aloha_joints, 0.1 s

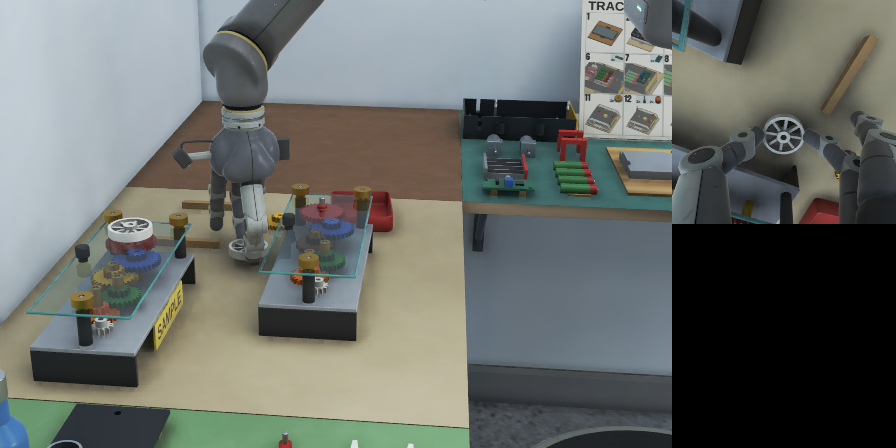R joints -26 76 -25 70 26 49 43, 695 126 33, -1 0 -100, 40 -92 0, 51, tips 0 -39 175, 30 95 176, 0 35 178, -30 95 176. Torso joints 900. Base. Camera 400 1452 603, 11 -92 -37, -99 -13 1
[-0.461, 1.334, -0.444, 1.223, 0.449, 0.856, 0.749, 0.33, 0.000, -0.039, 0.175, 0.030, 0.095, 0.176, 0.000, 0.035, 0.178, -0.030, 0.095, 0.176, 0.900, 0.000, 0.000, 0.000]

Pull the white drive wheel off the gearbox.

[-0.458, 1.347, -0.436, 1.221, 0.461, 0.829, 0.749, 0.23, 0.000, -0.023, 0.172, 0.030, 0.095, 0.177, 0.000, 0.012, 0.171, -0.030, 0.095, 0.177, 0.900, 0.000, 0.000, 0.000]
